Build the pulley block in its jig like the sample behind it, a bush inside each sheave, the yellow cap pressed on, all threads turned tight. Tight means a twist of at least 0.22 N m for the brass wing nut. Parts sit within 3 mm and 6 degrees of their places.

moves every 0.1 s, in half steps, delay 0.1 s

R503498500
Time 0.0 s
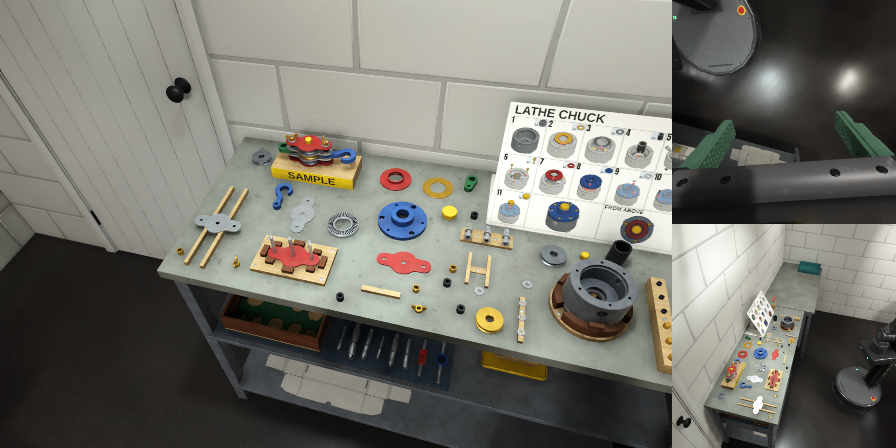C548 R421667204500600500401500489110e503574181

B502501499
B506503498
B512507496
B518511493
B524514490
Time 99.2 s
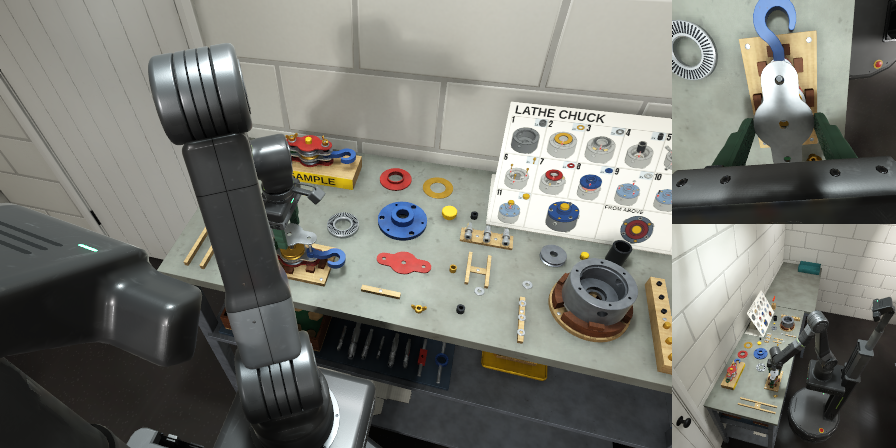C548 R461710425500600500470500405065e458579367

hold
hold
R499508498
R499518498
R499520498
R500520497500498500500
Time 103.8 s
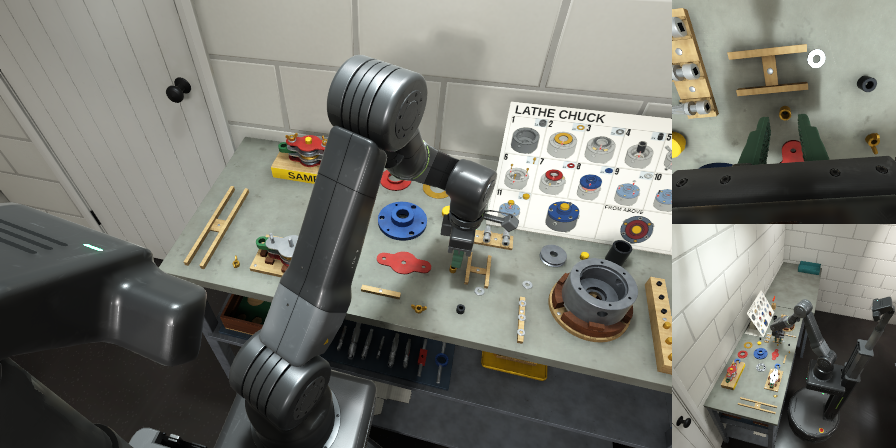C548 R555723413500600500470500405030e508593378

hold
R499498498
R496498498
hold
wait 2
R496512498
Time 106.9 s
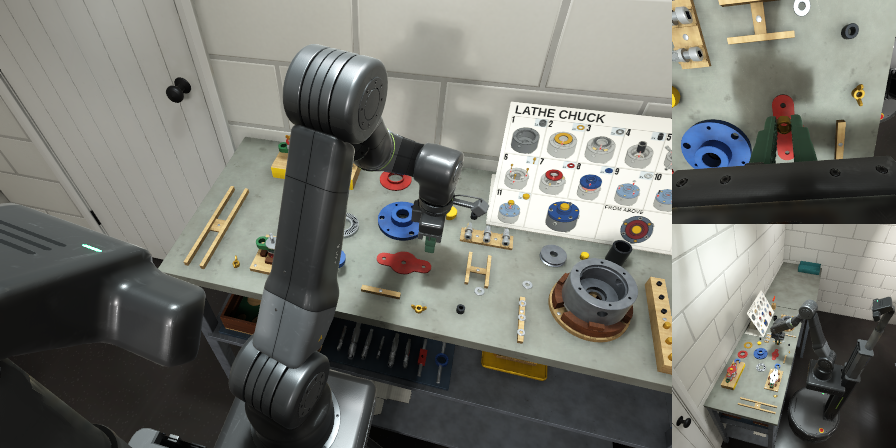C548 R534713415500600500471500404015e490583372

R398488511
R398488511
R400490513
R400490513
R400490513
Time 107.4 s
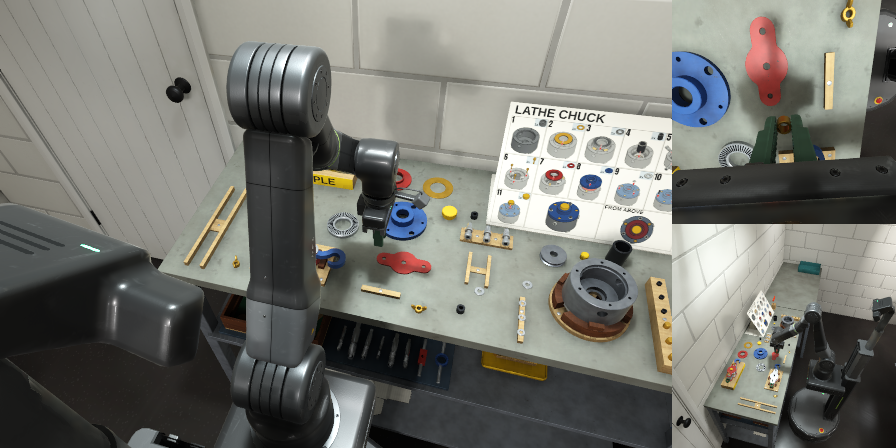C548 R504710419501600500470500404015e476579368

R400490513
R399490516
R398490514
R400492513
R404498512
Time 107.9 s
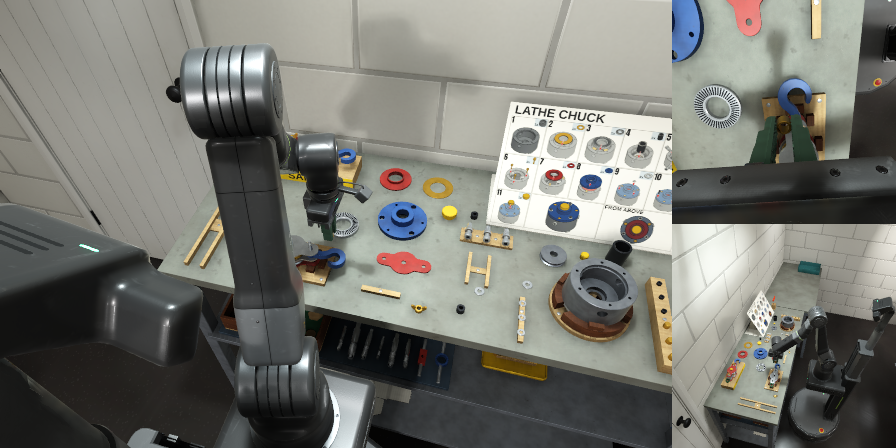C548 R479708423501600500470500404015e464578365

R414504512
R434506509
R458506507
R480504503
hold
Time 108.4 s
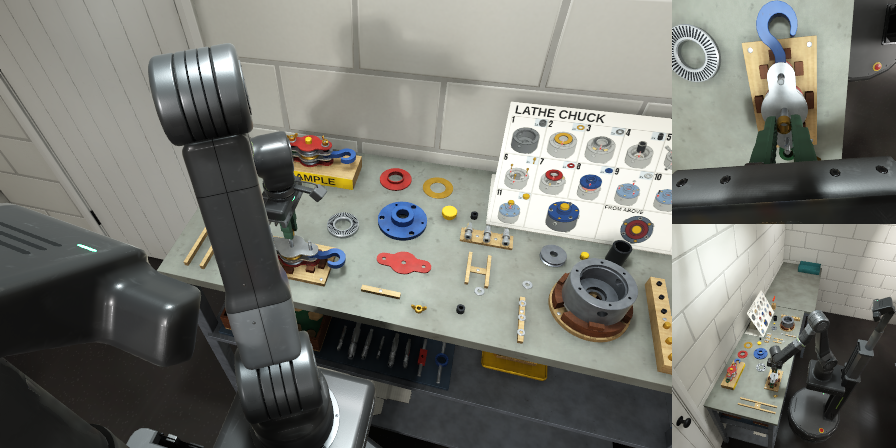C548 R460709425501600500470500404015e457579366

hold
hold
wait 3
R503500498
hold
hold
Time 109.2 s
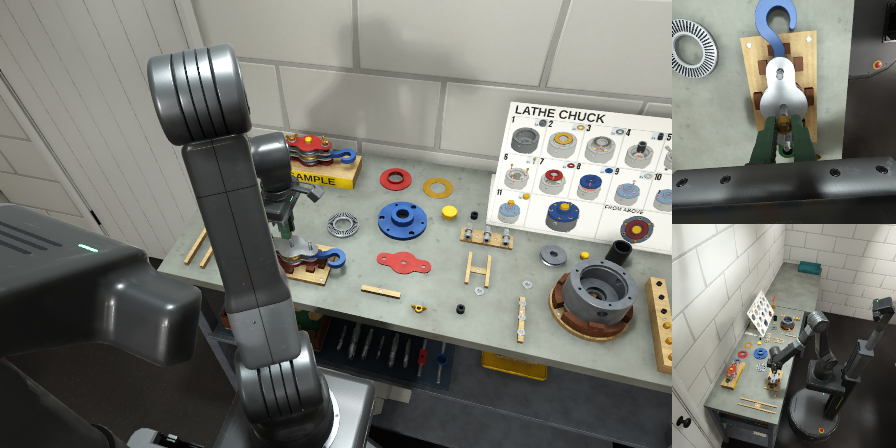C548 R461709425500600500470500404015e458579367

hold
R500506500
R500516500
R500520500
R500520497
R500526497
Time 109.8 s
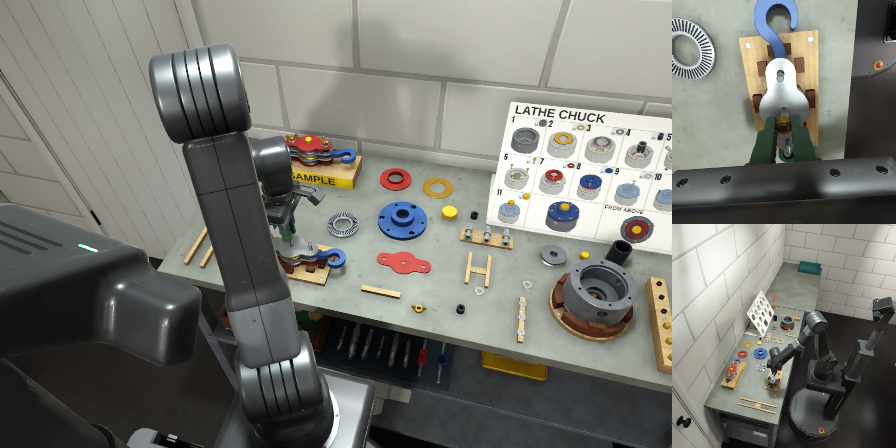C548 R461713425500600500470500404015e457580370

R500530500
R500526500
R500518497
R500510497
hold
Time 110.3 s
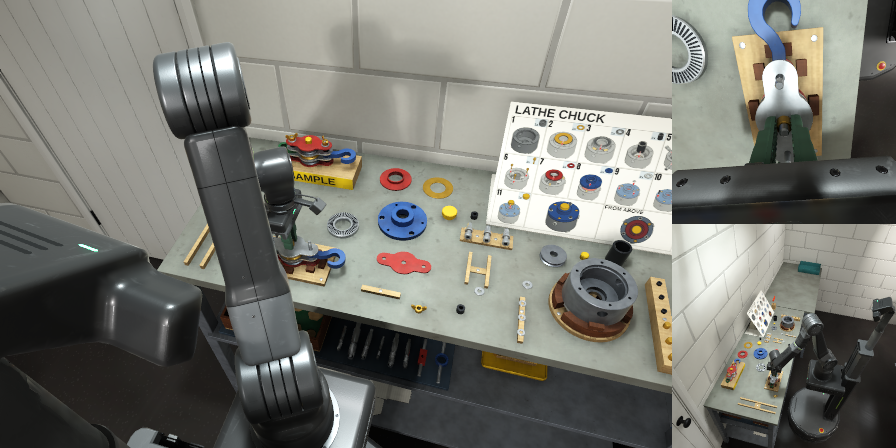C548 R461719425500600500470500404015e456583375

hold
hold
R502500499500500500513
hold
hold
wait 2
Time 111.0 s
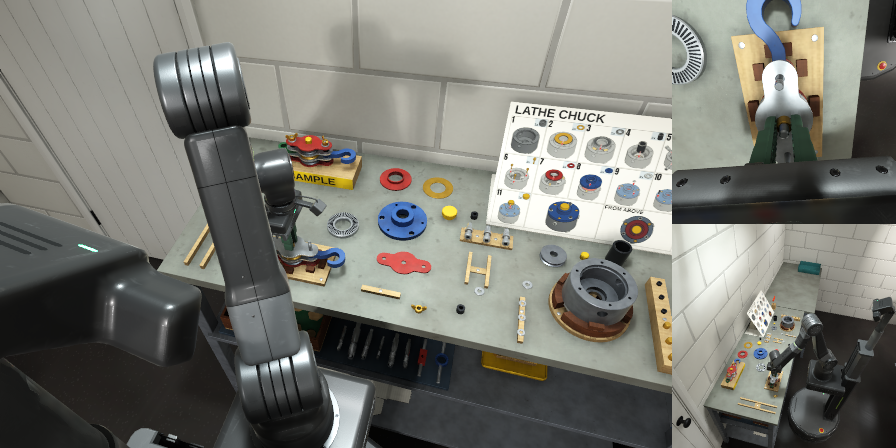C548 R461719425500600500470500404028e456583375

hold
R500494497
R500484497
R499470498
R500460500
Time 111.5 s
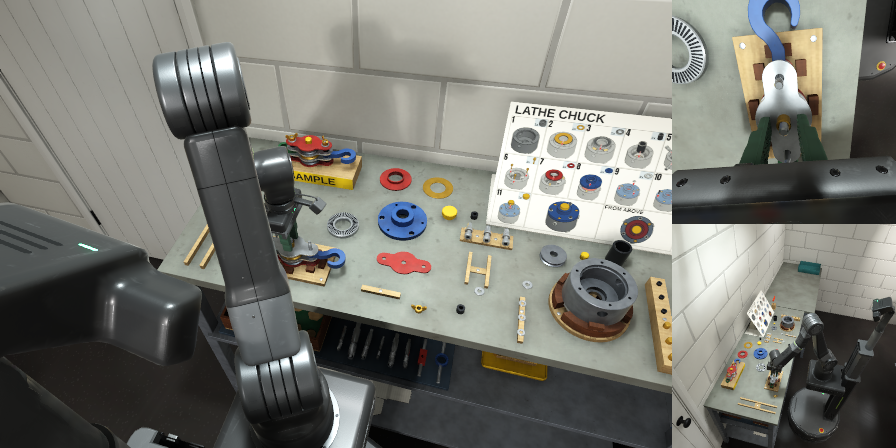C548 R460715425500600500470500404028e456581372

R520456497500500500503
R555458496500502500500
R586470495500504500507
R602490493
R608502494500502500503
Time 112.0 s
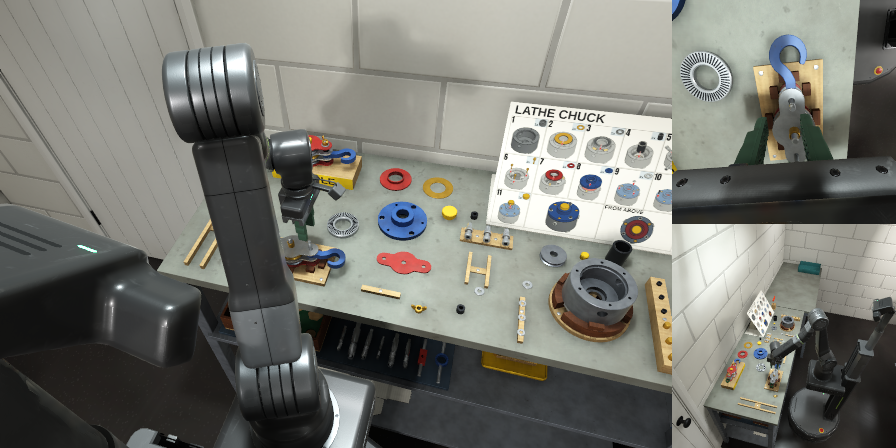C548 R477707425500600500469500405035e464578366

R610506493500504500500
R610506493500504500504
R610506493500504497500
R611506494500504497503
R611506494
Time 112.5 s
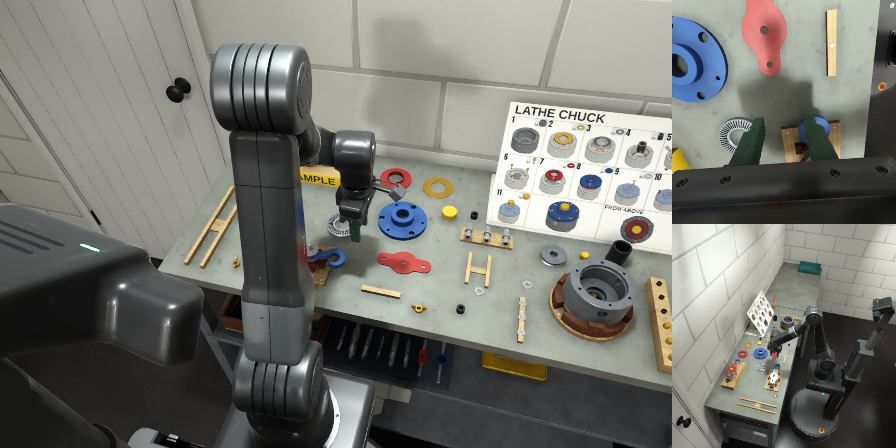C548 R507709423500600500465500406045e477580370

R610506493500504500504
R610506493499504498500
R608504494500504497504
R608504494
R608504494500504500503
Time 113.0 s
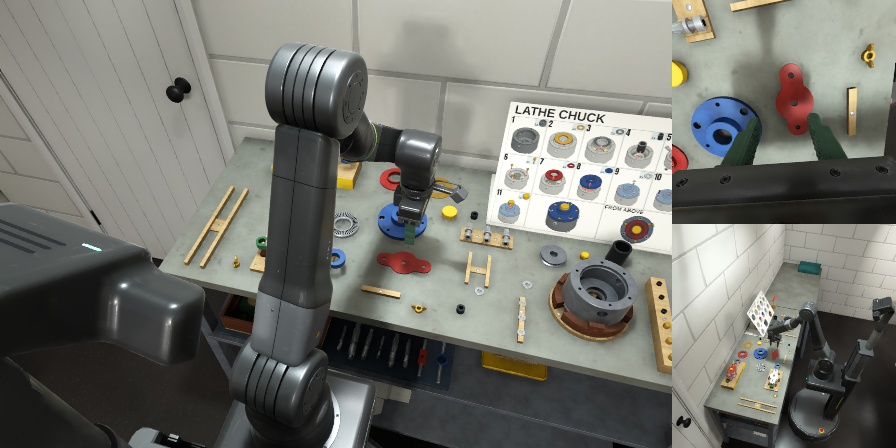C548 R540711422500600500462500407056e493585375

R608506494
R607506492500504497504
R607504492500504497500
R608502494499504498503
R608504494500504500500
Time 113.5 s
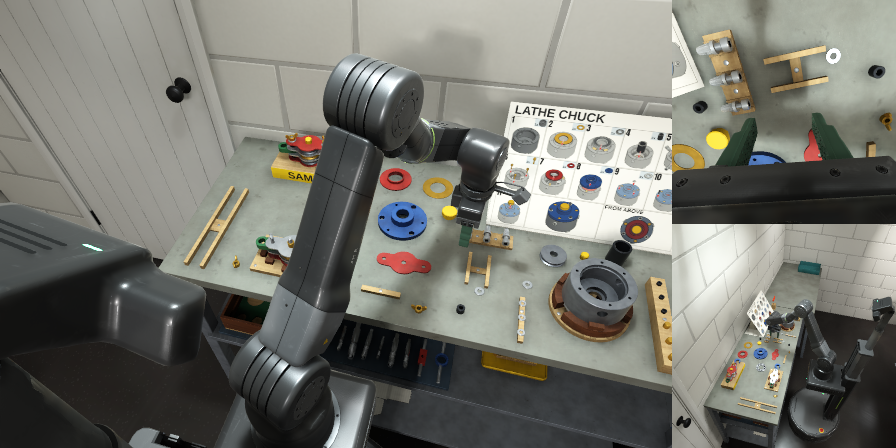C548 R567712421500600500459500409063e510594378

R607504492502504499504
R606504491
R605506493499504498503
R606508495
R601518494502504499500
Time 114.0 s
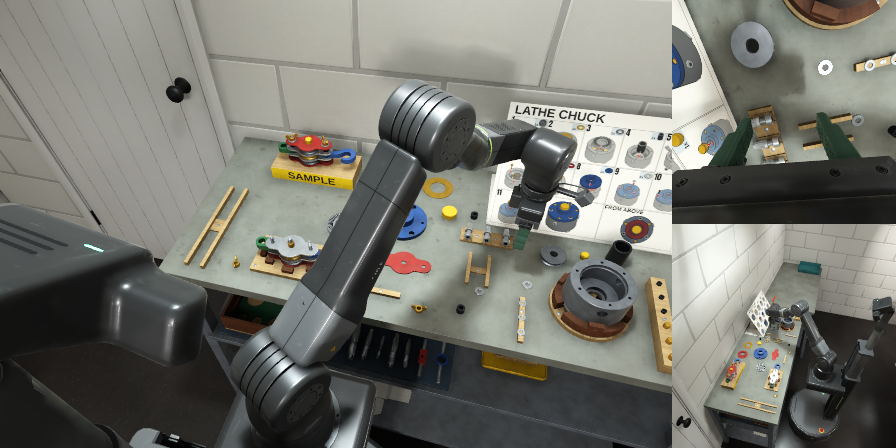C548 R597714420500600499456499410070e528608381

R590534493502504499500
R571540494
R546534498
R523522498500500497503
hold
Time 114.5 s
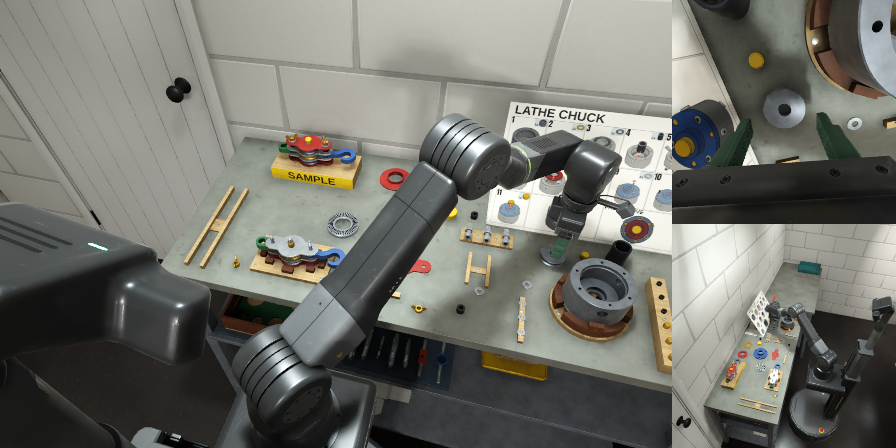C548 R615723419500600500455500411070e540622383

hold
hold
R497498500500500500503
hold
hold
hold
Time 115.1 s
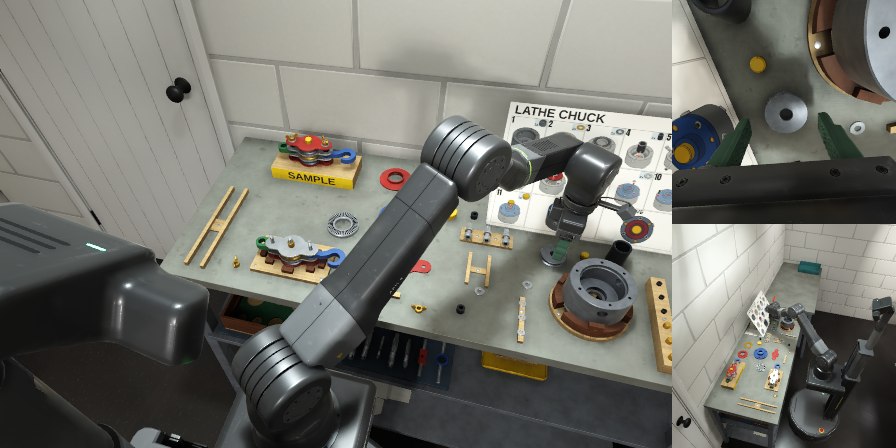C548 R615723419500600500455500411073e540622383

hold
R494496499
hold
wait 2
R496514498
R493530498
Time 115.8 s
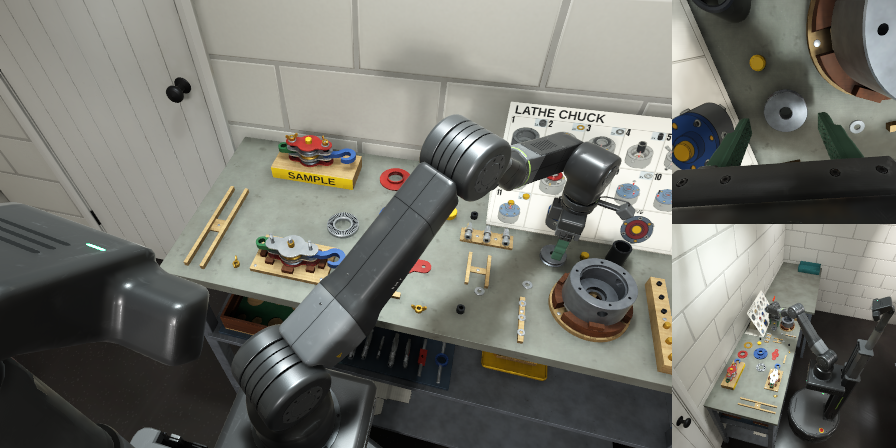C548 R614725419500600500455500411073e540622383

R494540499
R497540500
R496530498
R497518500
hold
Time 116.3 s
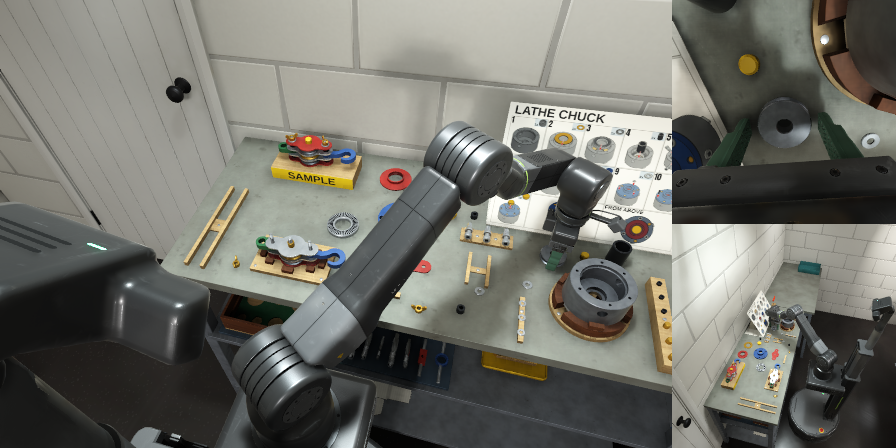C548 R614734419500600500455500411073e542626385

hold
R499498498500500500475
hold
hold
hold
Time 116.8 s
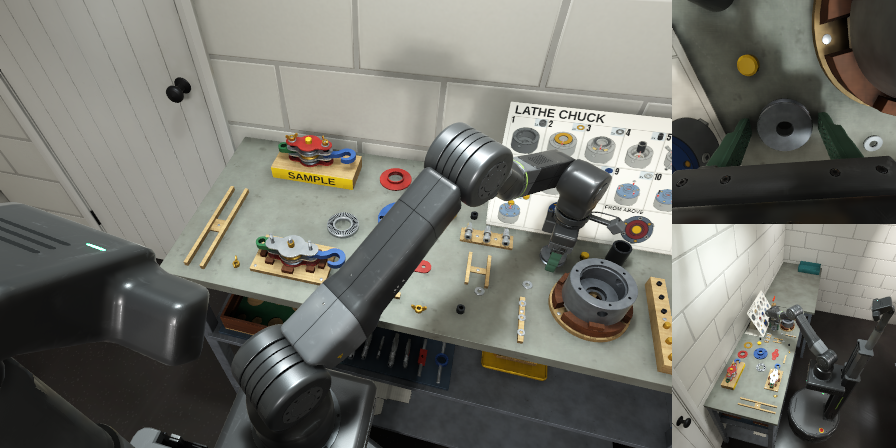C548 R614734419500600500455500411060e542627385

hold
hold
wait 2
R496472498
R493446498
R479422498
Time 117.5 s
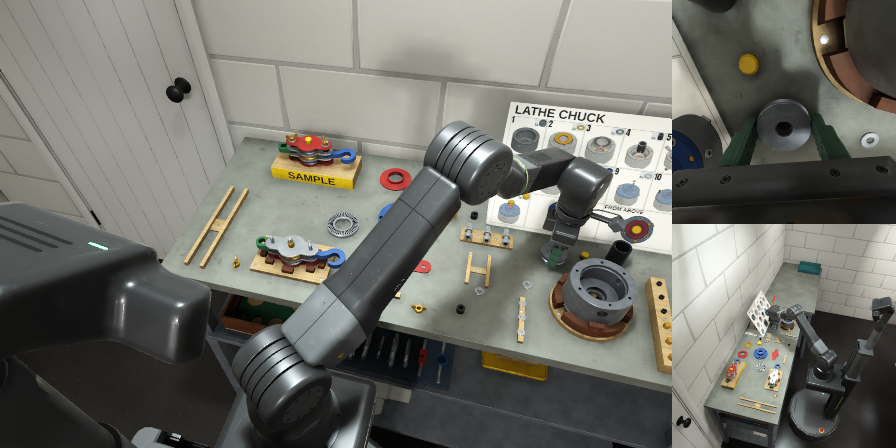C548 R613729419500600500455500411057e541624384

R458412501
R430426503500498500500
R405450504
R392474506500496500500
R389486506
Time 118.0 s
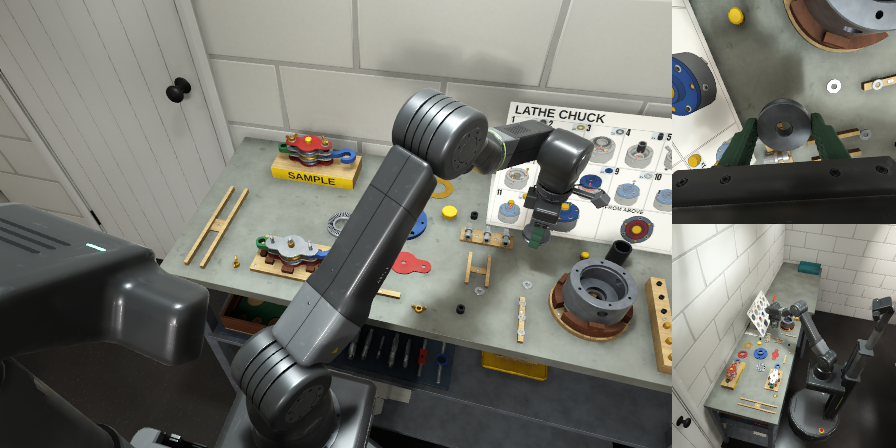C548 R590713420501600500457500410057e525605380

R388490504500496500500
R388490501
R387492503500496503500
R388492504500496503500
R389492506500496500500
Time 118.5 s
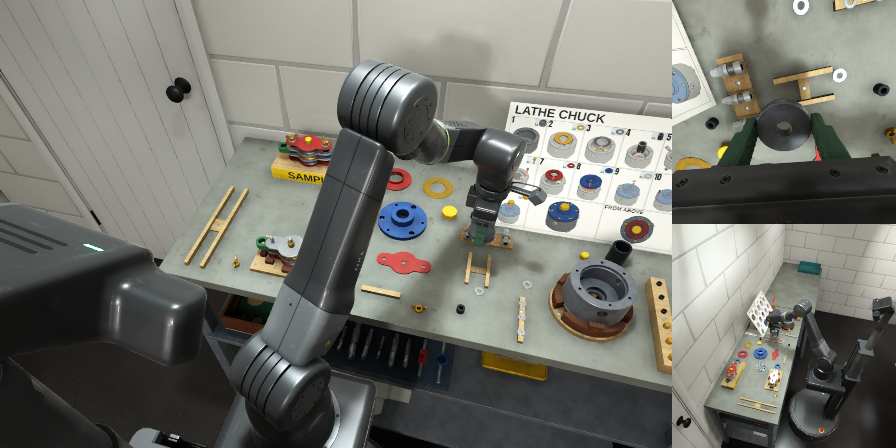C548 R560712421500600500460500408057e508592378

R388492504500496500500
R388490504
R388490504500496500500
R388492504
R388492504501496502500
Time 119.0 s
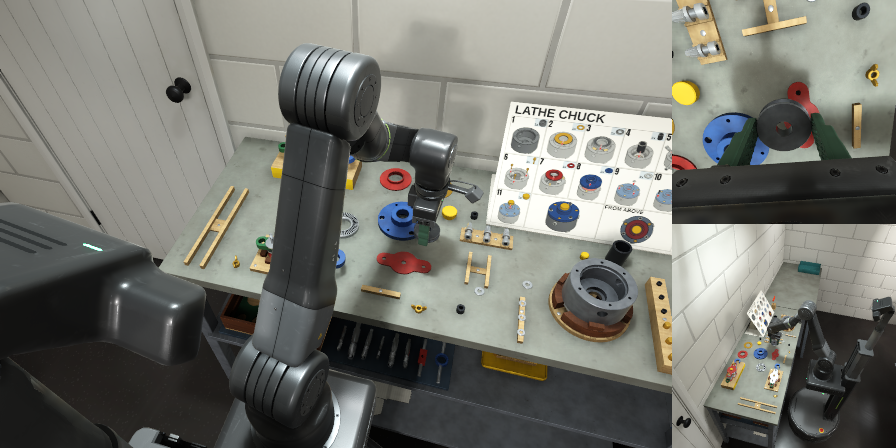C548 R533710422501600500463500407057e490584374

R391492505500496503500
R391492505
R389492506500496500500
R388492504
R390492503501496502500
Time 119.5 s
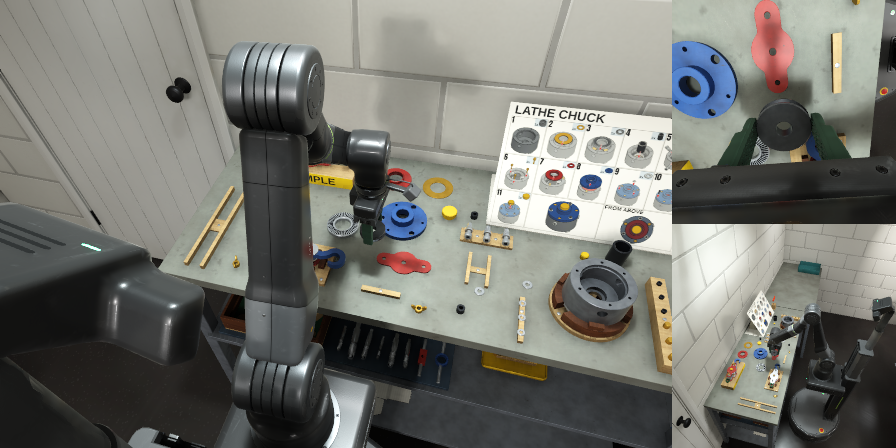C548 R499708424501600500466500406057e475580369

R391492505501496502500
R389492506
R389492506498496501500
R394498505
R401504505501496502500
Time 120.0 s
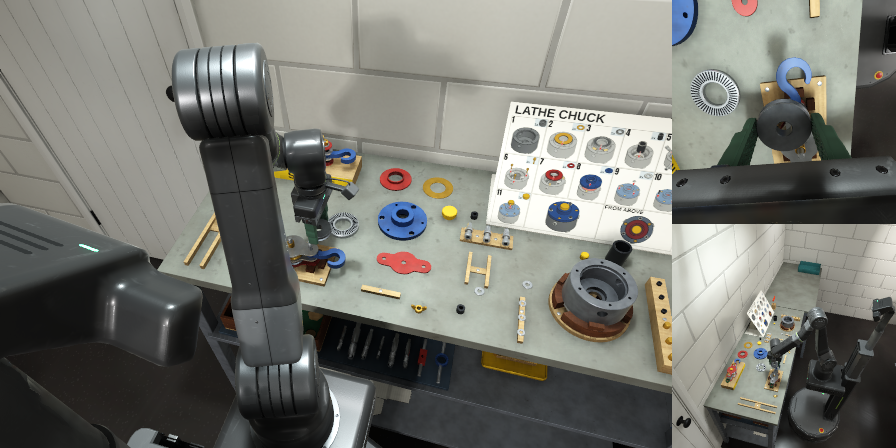C548 R470708425501600500469500405057e462578366

R425506504
R451506502
R477504502
hold
hold
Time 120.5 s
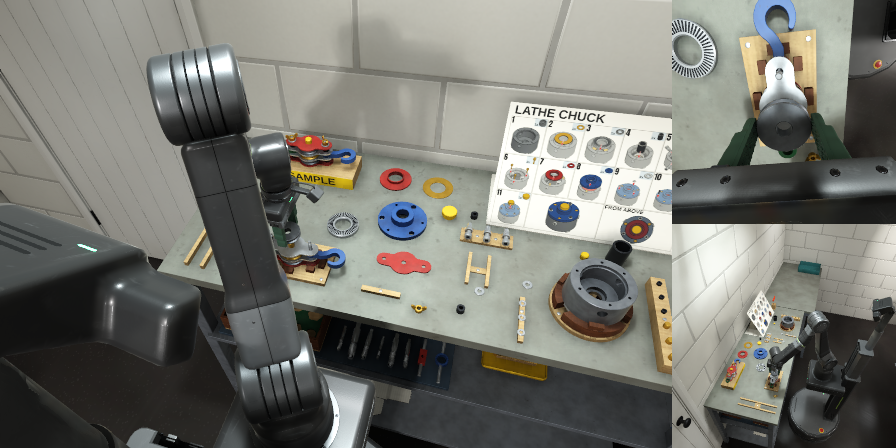C548 R460709425500600500470500405057e457579367

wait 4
R503498498
hold
hold
hold
R502508499
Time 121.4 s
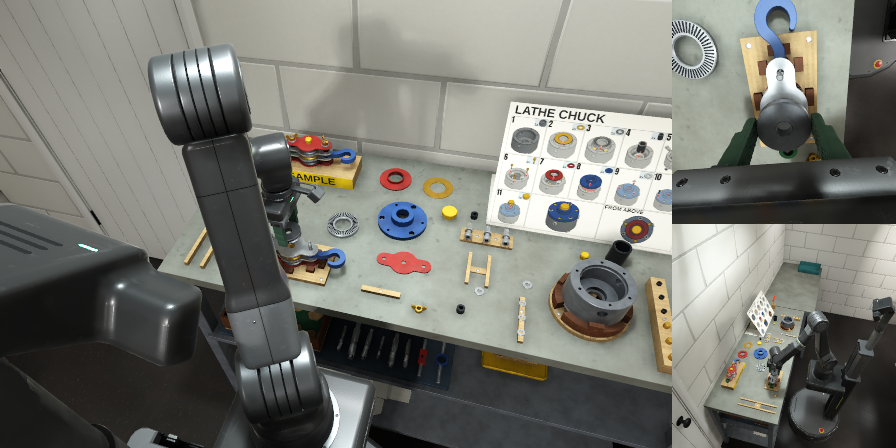C548 R461709425500600500470500405057e458579367

R502518499
R502522499
R500522497
R500522497
R500522497
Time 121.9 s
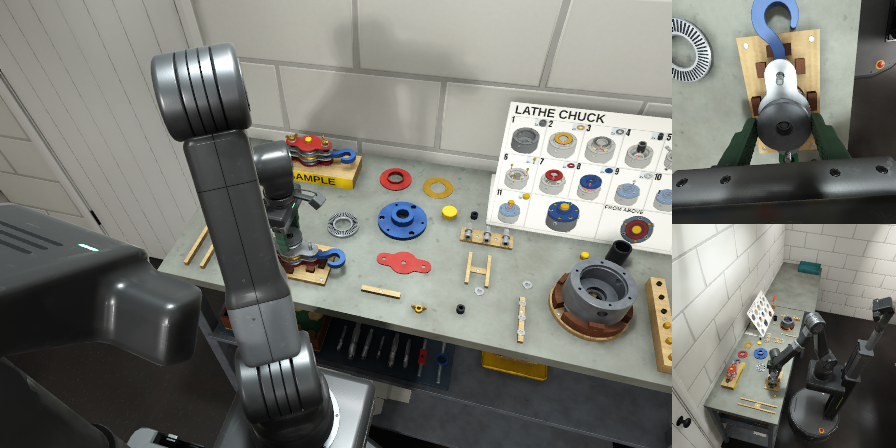C548 R461715425500600500470500405057e456581372

R502522499
R500520497
R500510497
hold
hold
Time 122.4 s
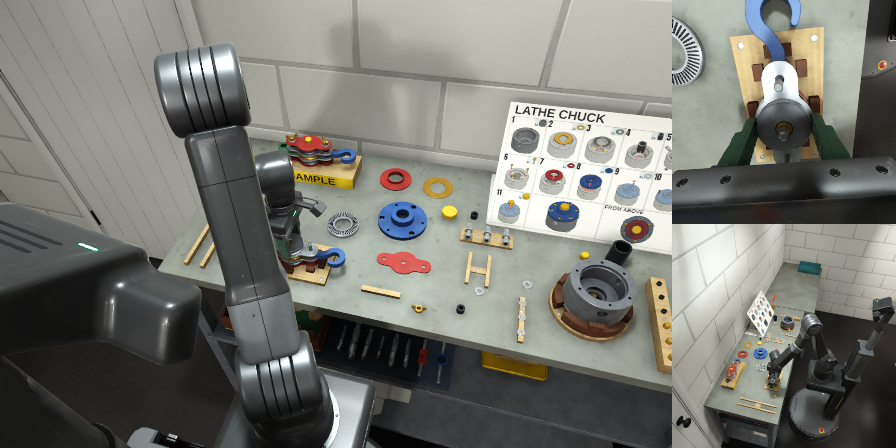C548 R461719425500600500470500405057e456583375

R502500499500498500513
hold
hold
hold
hold
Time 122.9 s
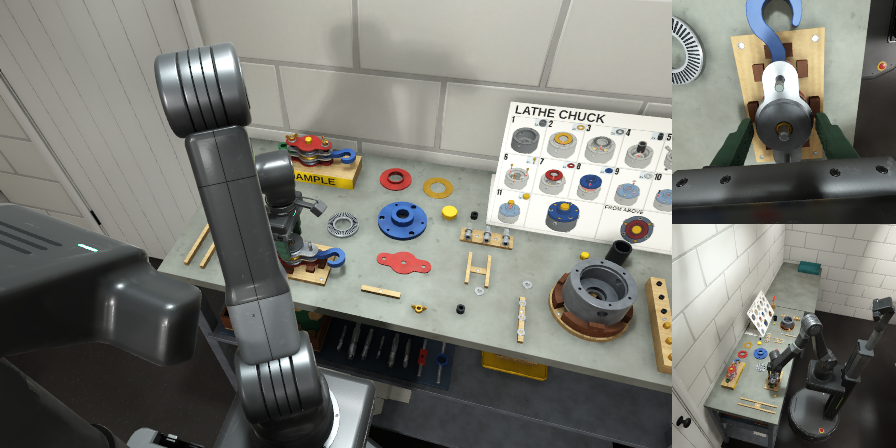C548 R461720425500600500471500404070e456583376

hold
R500498497
R500488497
R500476497
R502462499
R505454496500500500496
R531456484
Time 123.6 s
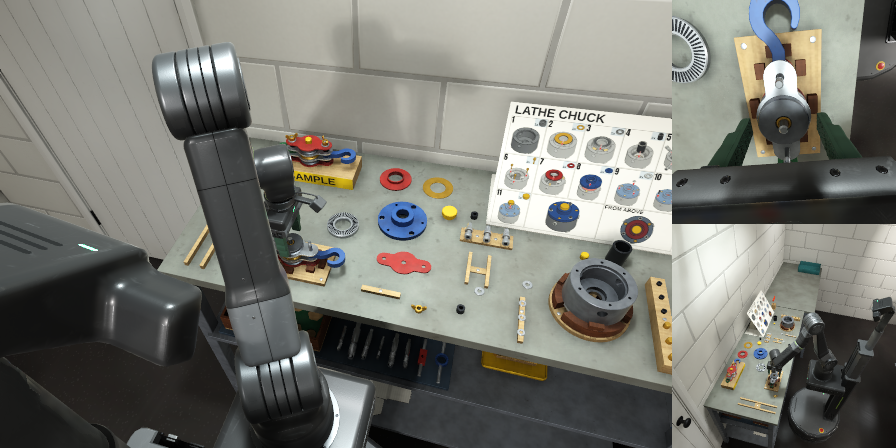C548 R461714425500600500471500404070e457580369

R564464472500500500491
R587482462
R593500457500500500496
R595508456
R598508457500500500495
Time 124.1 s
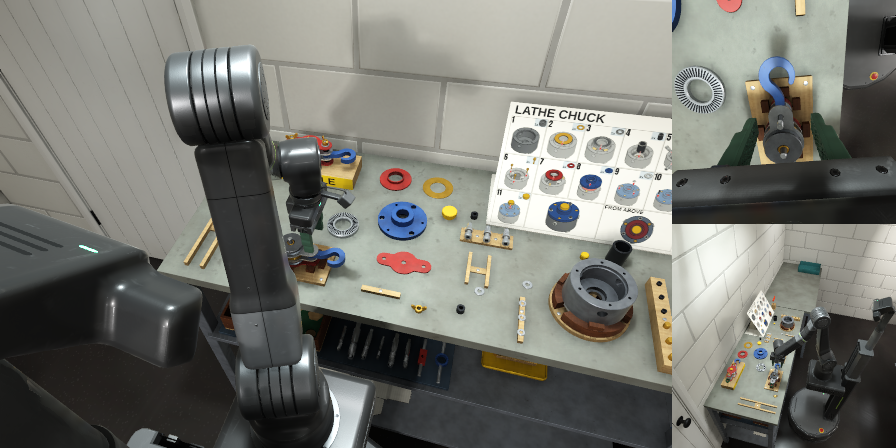C548 R483709416500600500471500404057e467576362

R598508457
R598508457500500497495
R598508457
R598508457499500498496
R598508457
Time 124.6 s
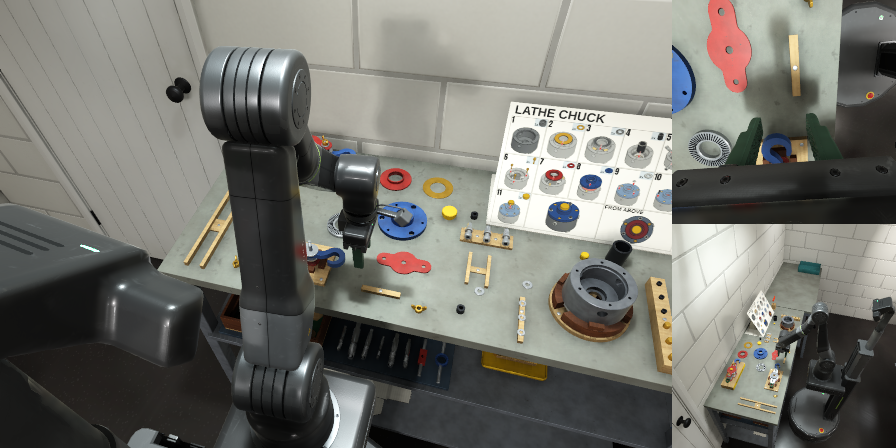C548 R510711404500600500471500404043e478577361

R598508457499500498495
R598508457
R596510458500500497496
R596512458
R594516459
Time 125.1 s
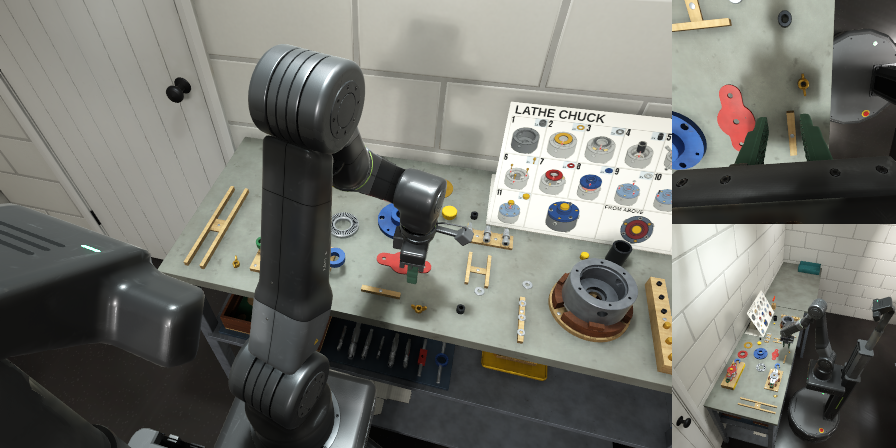C548 R534713394500600500470500404034e492579361

R587532462
R576542468
R553540478
R531530484500500500497
R512516493
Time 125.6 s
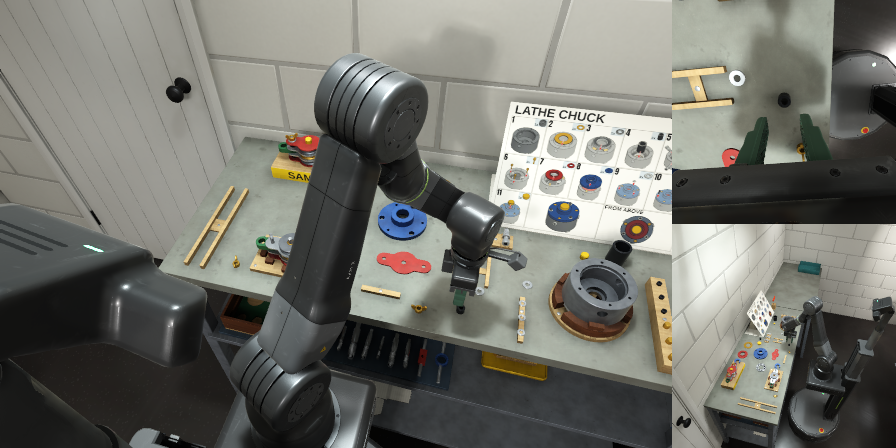C548 R554722386500600500470500404034e508586365

hold
R497498500499500498500
hold
hold
hold
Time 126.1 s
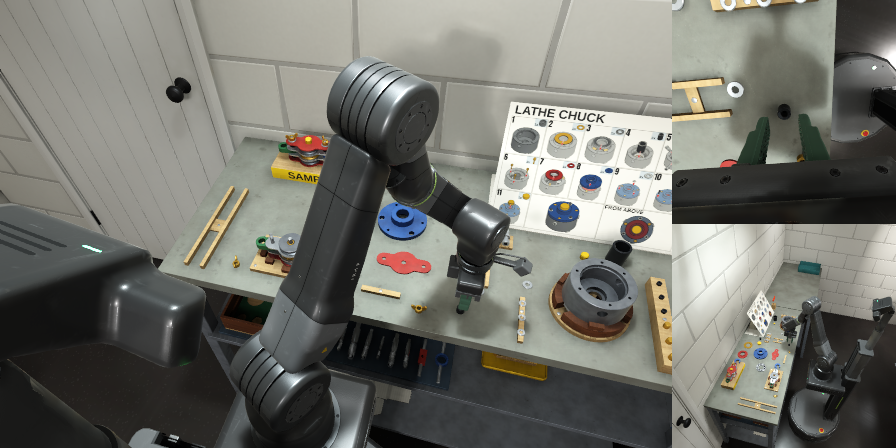C548 R554723385500600500470500404031e508587365

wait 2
R497500500
R494500499
hold
R497498500
hold
R499500498
R497514500
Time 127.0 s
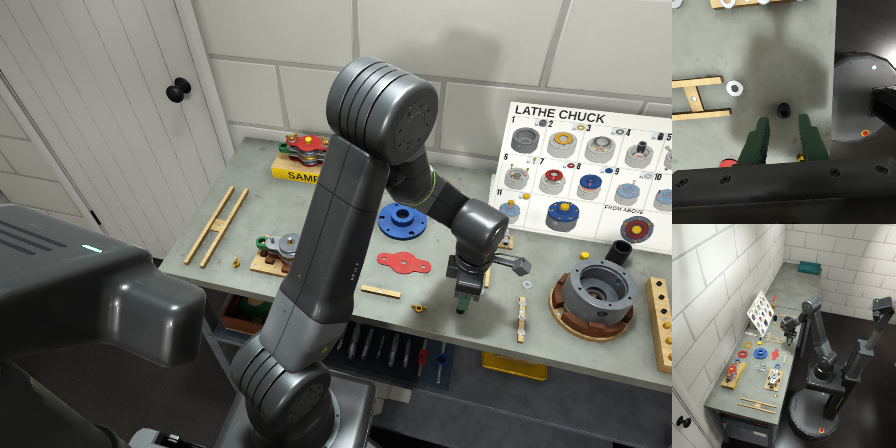C548 R554723385500600500470500404031e508587365

R497528500
R497538500
R497538500
R497528500
R499516498
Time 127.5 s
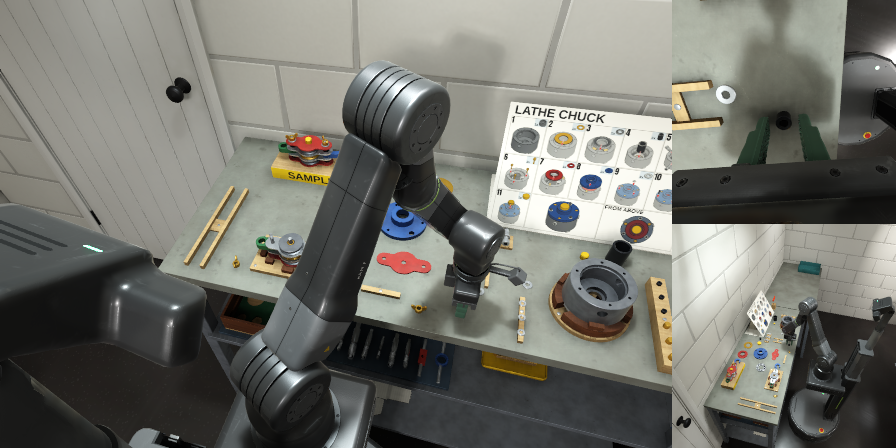C548 R554732386500600500470500404031e514592370

R499508498
hold
hold
R497498500502500499478
hold
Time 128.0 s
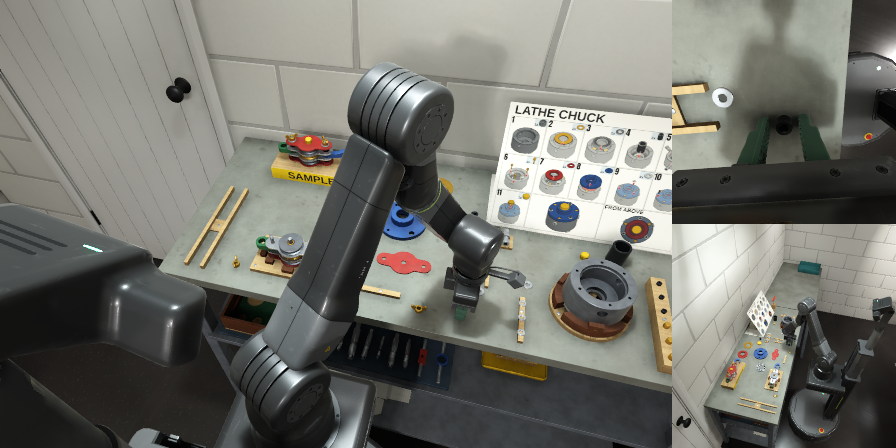C548 R554734386500600500470500404031e514592371

R499498498500500500500
hold
hold
hold
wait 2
R497476500
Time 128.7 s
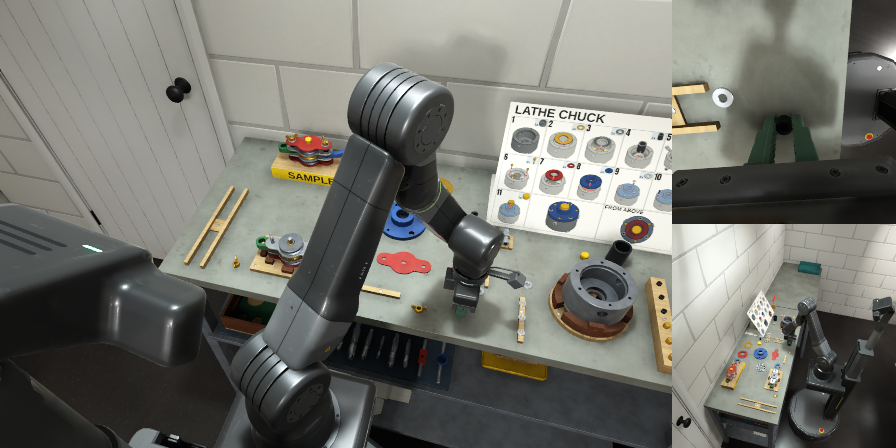C548 R554733385500600500470500404017e514592371

R496450501
R482428506
R462418513
R436430525
R416452535
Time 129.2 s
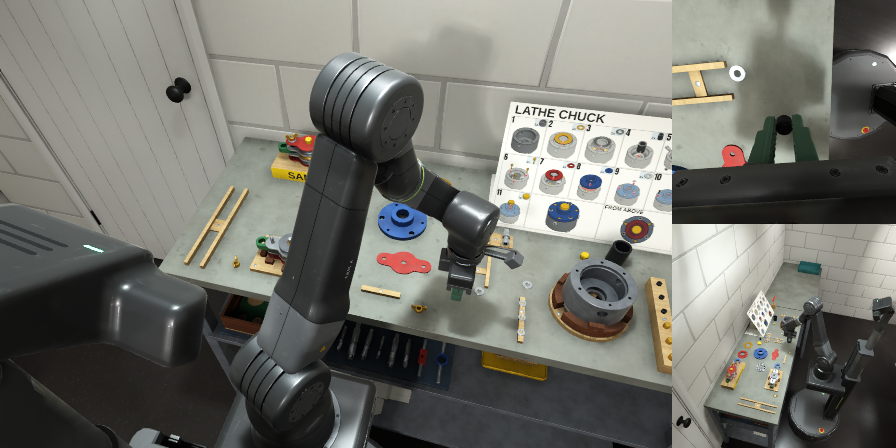C548 R544715390501600500470500404017e499582362

R406472541
R402482543
R401488545
R400490543
R400490543
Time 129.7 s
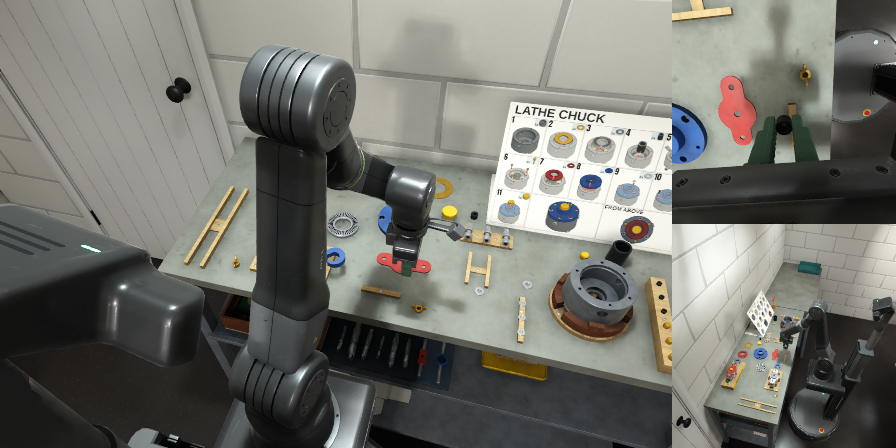C548 R520711400501600500470500404017e483577360

R401488545
R401490545
R401490545
R401490545
R402492543
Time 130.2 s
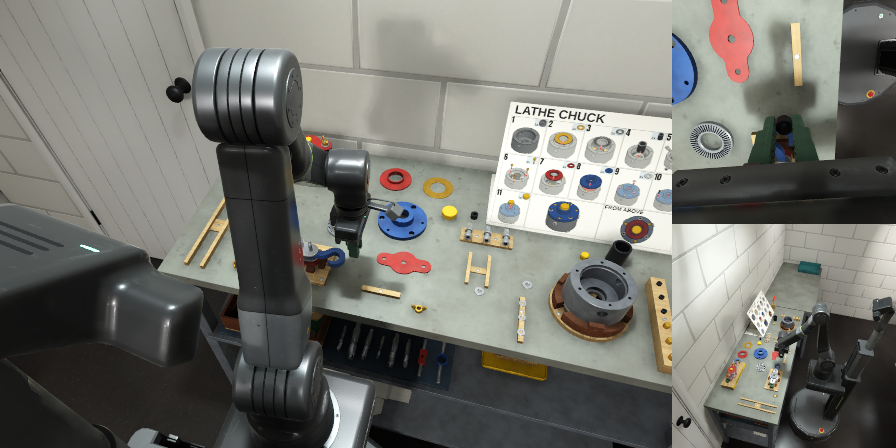C548 R493708412501600500470500404017e471576360

R407496543
R413502541
R433506531
R456508521
R479506508
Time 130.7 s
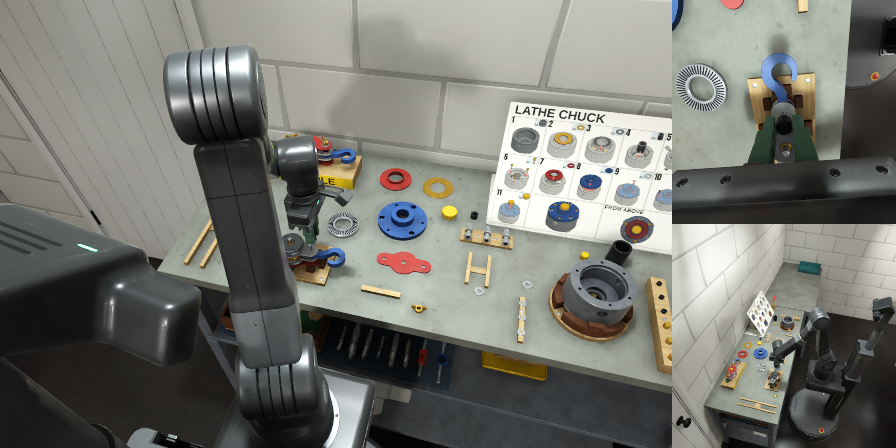C548 R473708421501600500470500404017e463577364

R494502502
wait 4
R502500499
hold
R502498499
R502498499
hold
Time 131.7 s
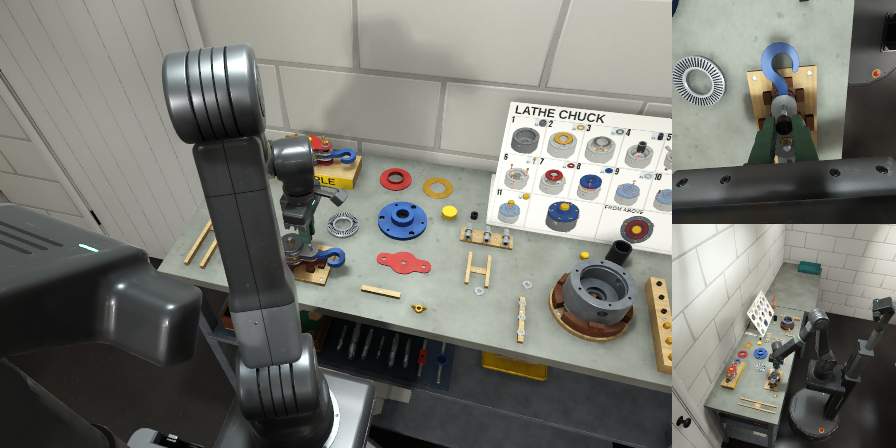C548 R472709422500600500470500404017e462578365

R502500499
R502508499
R499516498
R499520498
R502522499
R502526499
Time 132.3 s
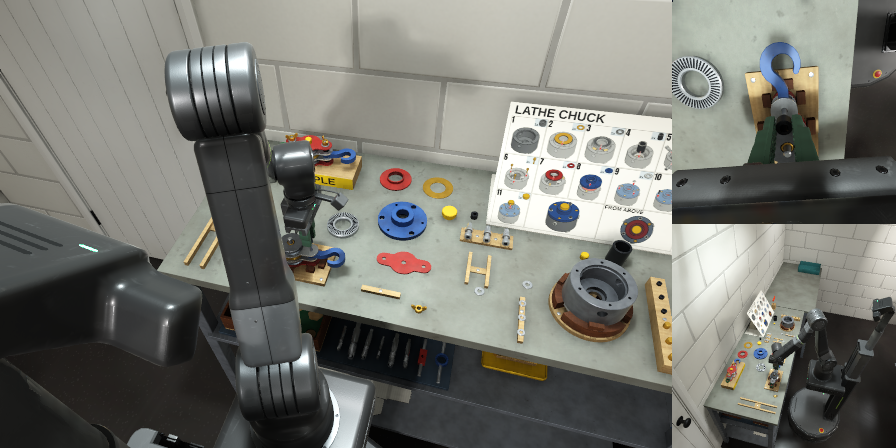C548 R472713422500600500470500404017e462579369

R500530497
R499526498
R500520500
R502510499
hold
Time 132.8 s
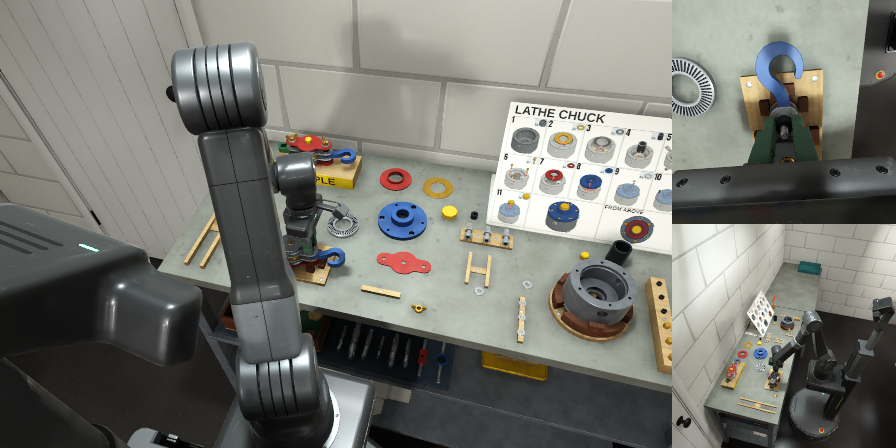C548 R472719422500600500470500404017e461582374

hold
R499500498500500500513
hold
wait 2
R502500499
hold
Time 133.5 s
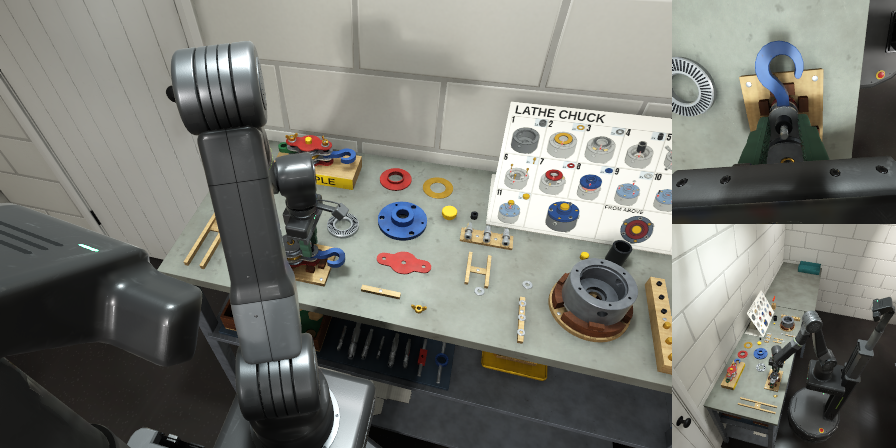C548 R472719422500600500470500404030e461582374

R502494499
R500482497
R500470497
R499458498
R519456506
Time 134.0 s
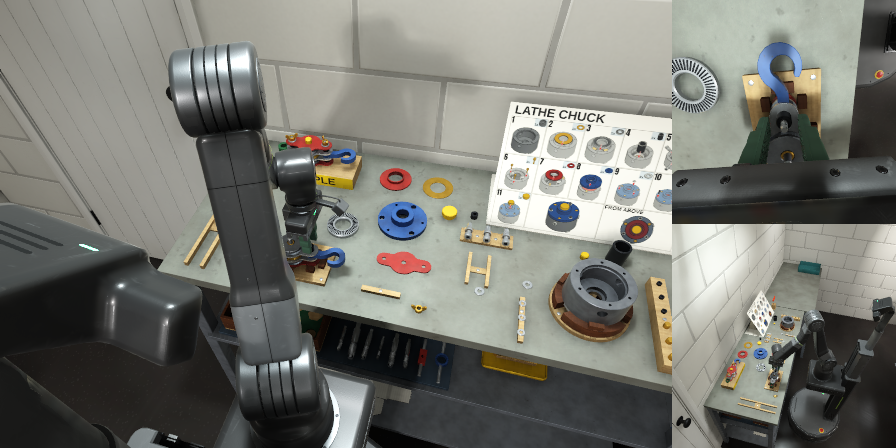C548 R472712422500600500470500404030e462579369

R554460515498500497500
R585474523498500494500
R600492527498500494500
R607504529498500494500
R608508531498500494500
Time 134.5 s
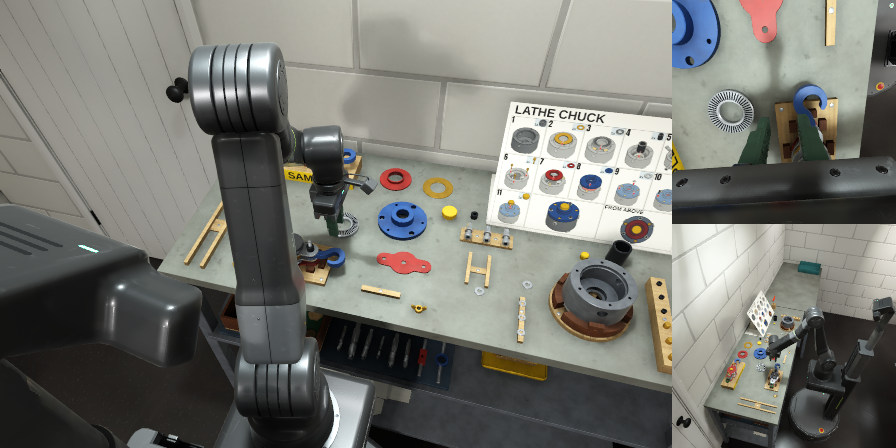C548 R497708429504600498470500404030e471581372

R608508531500500493500
R607508529500500493500
R607508529498500491500
R607508529
R606508531498500494500
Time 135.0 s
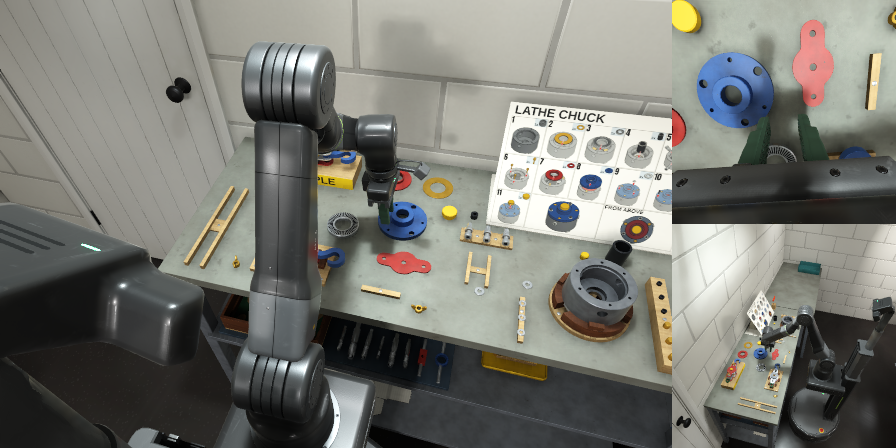C548 R524710438509600497470500404030e484588382

R606508531497500492500
R606508531498500491500
R607506529500500493500
R606508531500500493500
R606510531500500493500
